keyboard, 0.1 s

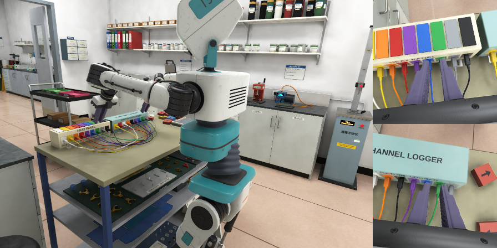R -274 355 1518, -43 85 30, 57 0 82, 20. L -477 354 1222, -43 85 30, 56 0 83, 20. Base. Camera 471, 1 28 96, 100 -4 0

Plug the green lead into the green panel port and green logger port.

R> d2 r16 s16 z20 L> d1 r16 s17 z20
